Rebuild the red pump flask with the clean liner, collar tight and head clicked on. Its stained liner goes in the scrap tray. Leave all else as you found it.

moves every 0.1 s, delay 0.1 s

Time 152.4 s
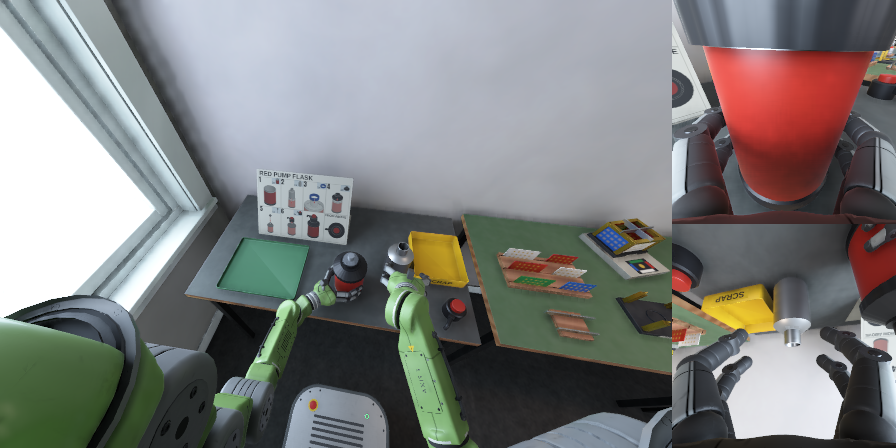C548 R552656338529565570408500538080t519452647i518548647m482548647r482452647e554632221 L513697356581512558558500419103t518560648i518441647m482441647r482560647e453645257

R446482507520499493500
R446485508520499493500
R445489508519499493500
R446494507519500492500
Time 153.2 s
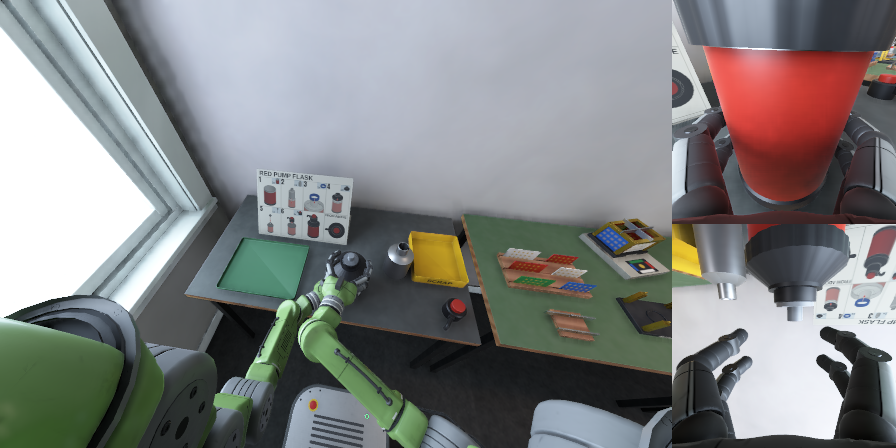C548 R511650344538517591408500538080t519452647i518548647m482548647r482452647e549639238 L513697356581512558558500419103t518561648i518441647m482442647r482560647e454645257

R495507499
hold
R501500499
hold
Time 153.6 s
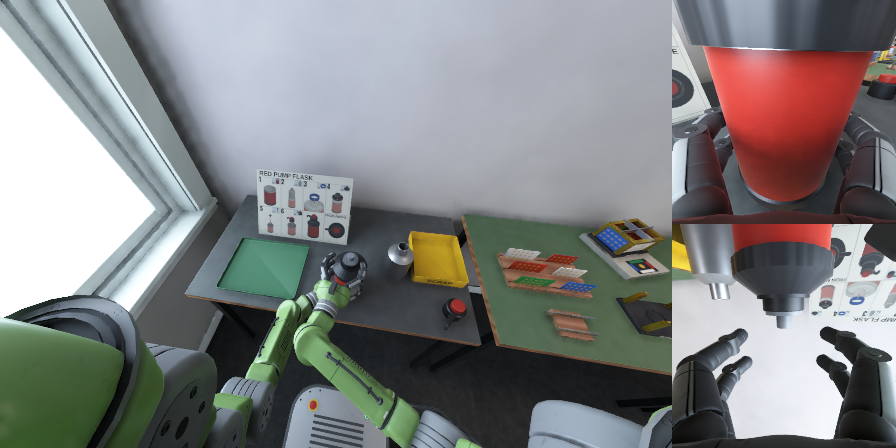C548 R509653345537512592407500538080t519452647i518548647m482548647r482452647e546640240 L513697356581512558558500419103t518560648i518441647m482441647r482560647e454645257

Rt500503500i500497500m500497500r500503500
R502501503t500509500i500492500m500492500r500508500
R504502509t500512500i500488500m500488500r500512500
R507504517501500500500t500510500i500488500m500488500r500512500
R509505522t500511500i500488500m500488500r500512500
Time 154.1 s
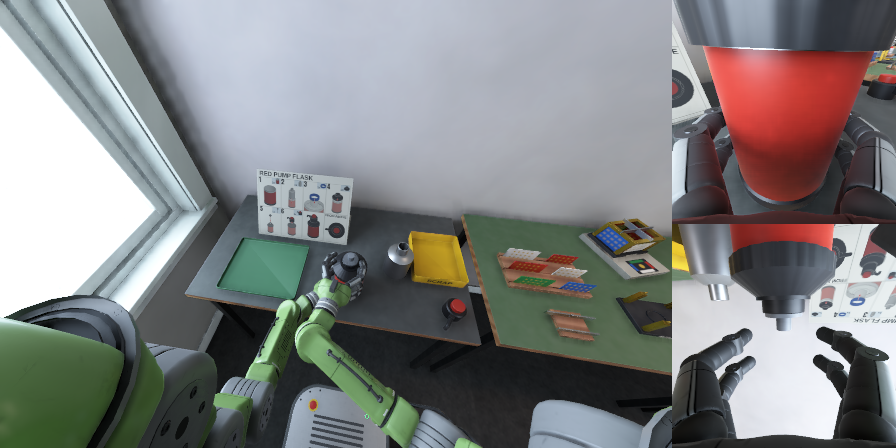C548 R510653347537513592407500538067t519459647i518542647m482542647r482458647e546640240 L513697356581512558558500419103t518560648i518441647m482441647r482560647e454645257

R508505519t500501500i500498500m500498500r500502500
R506502513t500511498i500485497m500485497r500515497
R503500506t500503500i500498500m500498500r500502500
Rt500505500i500496500m500496500r500504500
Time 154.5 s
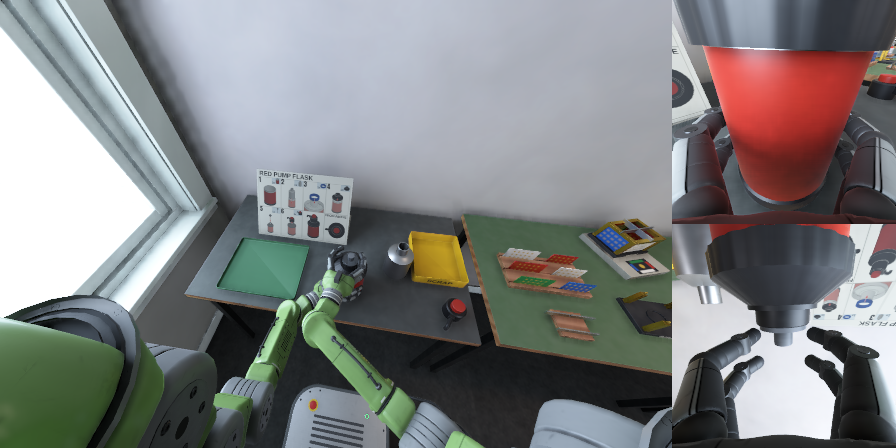C548 R513655355537512592407500538049t519468647i518532646m482532646r482468646e544640243 L513697356581512558558500419103t518561648i518441647m482442647r482560647e454645257

Rt500511498i500485497m500485497r500515497
Rt500501500i500499501m500500501r500500501
Rt500501500i500500501m500500501r500500501
Rt500503501i500501502m500500502r500500502
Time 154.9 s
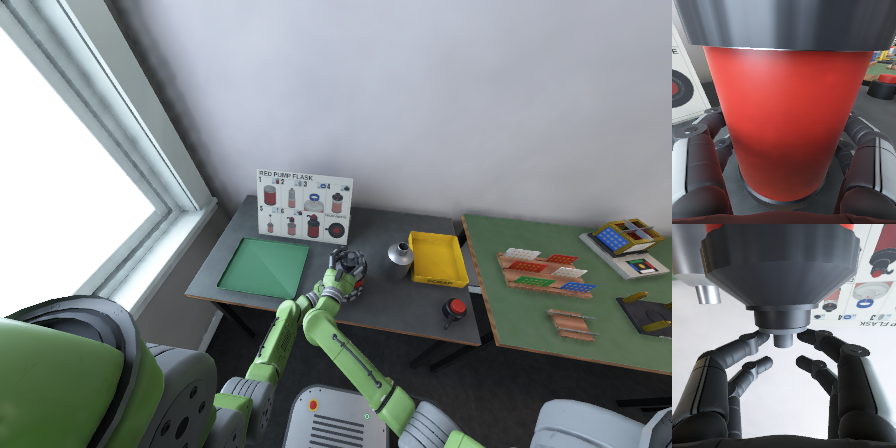C548 R513655355537512592407500538026t519478645i518520645m482520645r482480645e544640243 L513697356581512558558500419103t518560648i518441647m482441647r482560647e454645257

Rt500511500i500492500m500491500r500509500
Rt500511500i500488500m500488500r500512500
Rt500502500i500497500m500498500r500502500
Rt500507496i500489495m500489495r500511495
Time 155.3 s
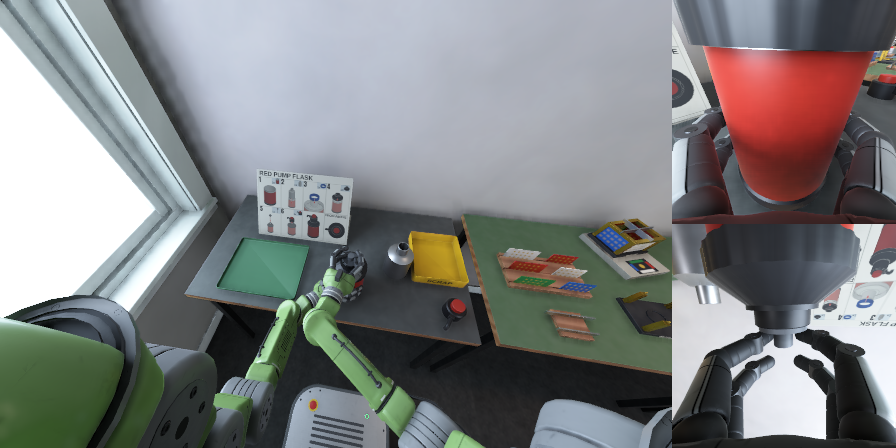C548 R513655355537512592407500538019t519483647i518518647m482517647r482483647e544640243 L513697356581512558558500419103t518560648i518441647m482441647r482560647e454645257

Rt500520489i500471484m500473484r500527484
Rt500532481i500457471m500459471r500541471
Rt500531481i500457471m500467476r500533476
R500496498t500533481i500456470m500468478r500532478
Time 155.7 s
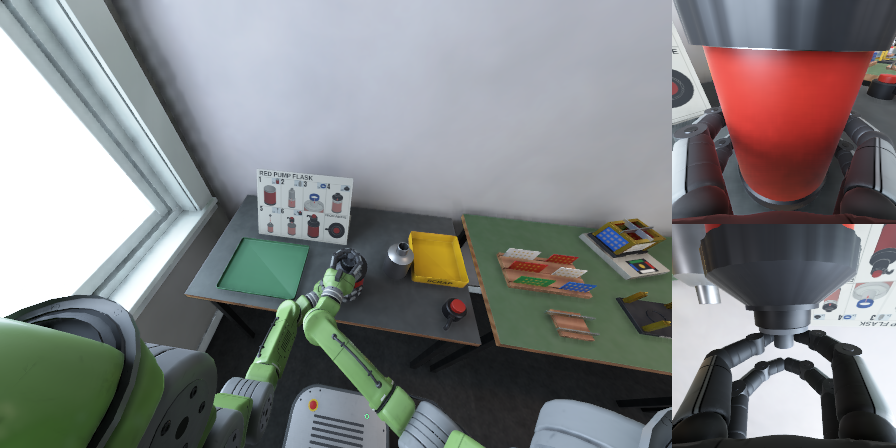C548 R513655355537512592407500538015t519485645i518516645m482505641r482495640e544640243 L513697356581512558558500419103t518560648i518441647m482441647r482560647e454645257

R500492498m500468478
R500487499t500532481
R500481499m500468477r500532477
R500472499
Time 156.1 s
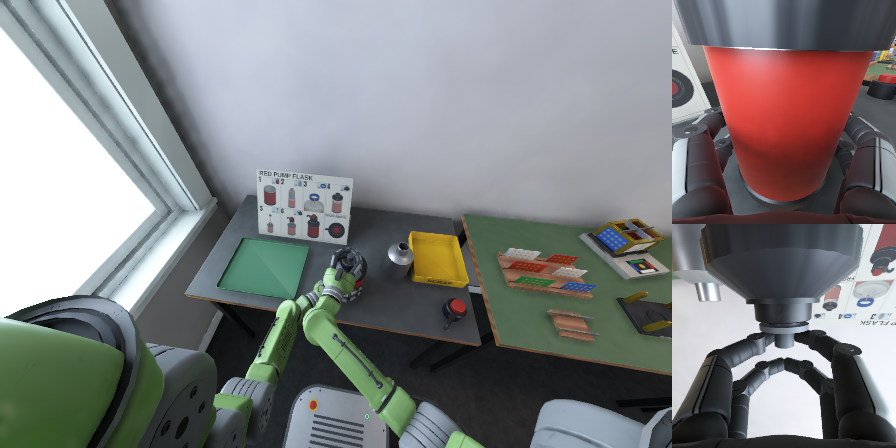C548 R513653355537512592407500537014t519486645i518516645m482504641r482495641e544640243 L513697356581512558558500419103t518561648i518441647m482442647r482560647e453645257

R500465498e500492500
R500454499e499489501 Le500498503
R500448499
R501446499
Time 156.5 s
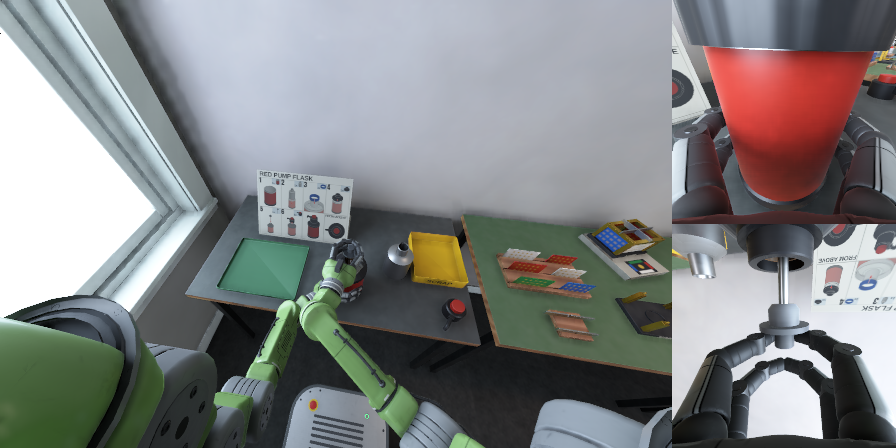C548 R513640355537512592407500537014t519486645i518516645m482504641r482495641e544638243 L513698356581512558558500419103t518560648i518441647m482441647r482560647e454645257

R501445499
R501450499
R500457499
R500469499
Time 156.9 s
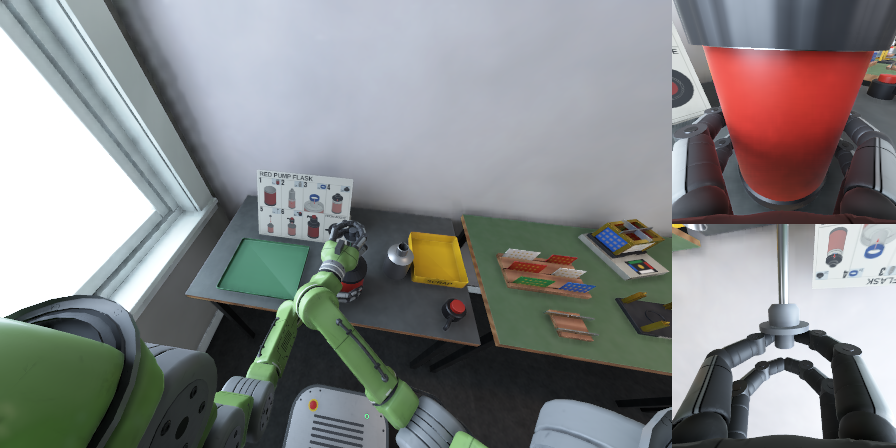C548 R513617355537512592407500537014t519486645i518516645m482504641r482495641e541634246 L513698356581512558558500419103t518561648i518441647m482441647r482560647e454645257

R500480499
R501490498
hold
hold
